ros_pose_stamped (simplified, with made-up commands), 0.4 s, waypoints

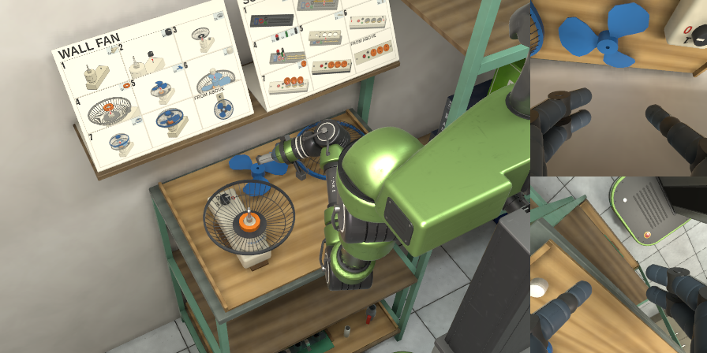R 263 -201 997, 1 22 -98, -85 52 11, 52, tips 0 -35 146, 12 34 147, -12 34 147. L 631 129 1050, 69 12 -71, -10 99 7, 51, tips 0 35 145, 12 -34 147, -12 -34 147. Base. Camera -407 675 2354, 57 -29 -77, -47 -88 -1
right_pose: {position: {x: 0.2631, y: -0.2008, z: 0.9974}, orientation: {x: -0.482, y: 0.869, z: 0.094, w: 0.060}}
right_gripper: {position: 0.0516}
right_thumb: {thumb_x: 0.0000, thumb_y: -0.0347, thumb_z: 0.1457}
right_index: {index_x: 0.0115, index_y: 0.0341, index_z: 0.1468}
right_middle: {middle_x: -0.0115, middle_y: 0.0339, middle_z: 0.1467}
left_pose: {position: {x: 0.6311, y: 0.1292, z: 1.0495}, orientation: {x: -0.031, y: 0.925, z: 0.051, w: 0.375}}
left_gripper: {position: 0.0513}
left_thumb: {thumb_x: 0.0000, thumb_y: 0.0347, thumb_z: 0.1453}
left_index: {index_x: 0.0115, index_y: -0.0336, index_z: 0.1468}
left_middle: {middle_x: -0.0115, middle_y: -0.0338, middle_z: 0.1467}
base: {forward: 0.0000, left: 0.0000, turn_left: 0.000}

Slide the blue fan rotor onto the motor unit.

right_pose: {position: {x: 0.2633, y: -0.2008, z: 0.9974}, orientation: {x: -0.482, y: 0.869, z: 0.094, w: 0.060}}
right_gripper: {position: 0.0520}
right_thumb: {thumb_x: 0.0000, thumb_y: -0.0350, thumb_z: 0.1457}
right_index: {index_x: 0.0115, index_y: 0.0341, index_z: 0.1473}
right_middle: {middle_x: -0.0115, middle_y: 0.0342, middle_z: 0.1469}
left_pose: {position: {x: 0.6789, y: 0.1196, z: 1.0000}, orientation: {x: 0.254, y: 0.915, z: 0.168, w: 0.263}}
left_gripper: {position: 0.0518}
left_thumb: {thumb_x: 0.0000, thumb_y: 0.0347, thumb_z: 0.1459}
left_index: {index_x: 0.0115, index_y: -0.0339, index_z: 0.1468}
left_middle: {middle_x: -0.0115, middle_y: -0.0334, middle_z: 0.1470}
